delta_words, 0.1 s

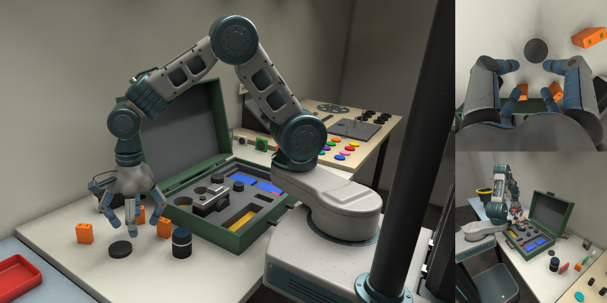R -211 491 724, 2 100 0, -16 0 99, 67, tips 0 -43 157, 43 0 157, 0 43 157, -43 0 157. Base. Camera 563, 1 38 93, 100 -4 0

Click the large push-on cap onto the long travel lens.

R left 31 down 15 near 20 tipleft 1 open 1t500500500i499500500m500500500r500500500 B500500500
